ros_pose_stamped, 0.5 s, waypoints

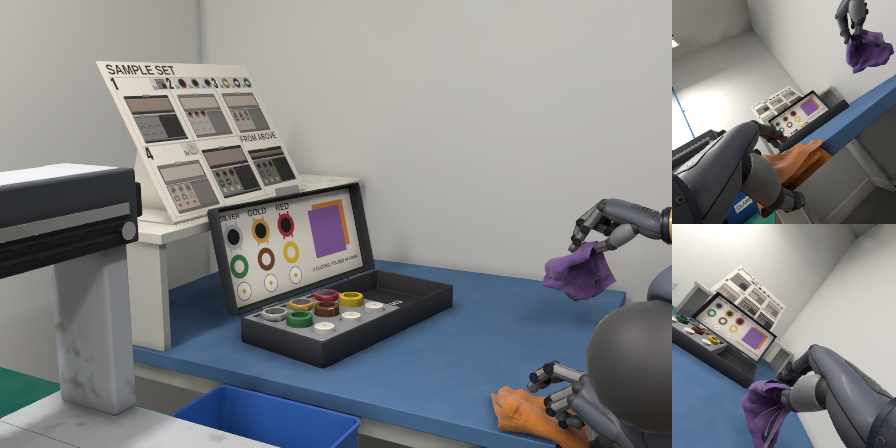R 546 -149 154, 70 9 -71, 70 9 71, 0, tips 15 38 126, 23 52 126, 6 51 127, -10 43 56, -22 42 51. L 414 168 5, 81 -12 -57, -57 8 -82, 76, tips 15 -2 124, 24 -93 125, 6 -93 125, -10 -40 66, -22 -39 59. Base. Camera 27 961 432, 69 -70 -20, -71 -70 0
right_pose: {position: {x: 0.5460, y: -0.1494, z: 0.1536}, orientation: {x: 0.613, y: 0.691, z: 0.287, w: 0.254}}
right_gripper: {position: 0.0000}
right_thumb: {thumb_x: 0.0148, thumb_y: 0.0383, thumb_z: 0.1257}
right_index: {index_x: 0.0234, index_y: 0.0525, index_z: 0.1263}
right_middle: {middle_x: 0.0060, middle_y: 0.0513, middle_z: 0.1269}
right_ring: {ring_x: -0.0105, ring_y: 0.0430, ring_z: 0.0559}
right_little: {little_x: -0.0219, little_y: 0.0418, little_z: 0.0510}
left_pose: {position: {x: 0.4138, y: 0.1679, z: 0.0051}, orientation: {x: -0.582, y: 0.669, z: -0.350, w: 0.301}}
left_gripper: {position: 0.0764}
left_thumb: {thumb_x: 0.0152, thumb_y: -0.0020, thumb_z: 0.1245}
left_index: {index_x: 0.0237, index_y: -0.0935, index_z: 0.1253}
left_middle: {middle_x: 0.0061, middle_y: -0.0934, middle_z: 0.1250}
left_ring: {ring_x: -0.0096, ring_y: -0.0400, ring_z: 0.0660}
left_little: {little_x: -0.0216, little_y: -0.0394, little_z: 0.0595}
base: {forward: 0.0000, left: 0.0000, turn_left: 0.000}

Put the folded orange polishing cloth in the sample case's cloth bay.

right_pose: {position: {x: 0.5460, y: -0.1494, z: 0.1534}, orientation: {x: 0.613, y: 0.691, z: 0.287, w: 0.254}}
right_thumb: {thumb_x: 0.0172, thumb_y: 0.0608, thumb_z: 0.1175}
right_index: {index_x: 0.0209, index_y: 0.0416, index_z: 0.1220}
right_middle: {middle_x: 0.0051, middle_y: 0.0394, middle_z: 0.1205}
right_ring: {ring_x: -0.0107, ring_y: 0.0434, ring_z: 0.0556}
right_little: {little_x: -0.0212, little_y: 0.0410, little_z: 0.0512}
left_pose: {position: {x: 0.4002, y: 0.1649, z: 0.0158}, orientation: {x: -0.582, y: 0.669, z: -0.350, w: 0.301}}
left_gripper: {position: 0.0610}
left_thumb: {thumb_x: 0.0147, thumb_y: -0.0102, thumb_z: 0.1244}
left_index: {index_x: 0.0237, index_y: -0.0860, index_z: 0.1253}
left_middle: {middle_x: 0.0061, middle_y: -0.0869, middle_z: 0.1250}
left_ring: {ring_x: -0.0097, ring_y: -0.0400, ring_z: 0.0658}
left_little: {little_x: -0.0210, little_y: -0.0394, little_z: 0.0595}
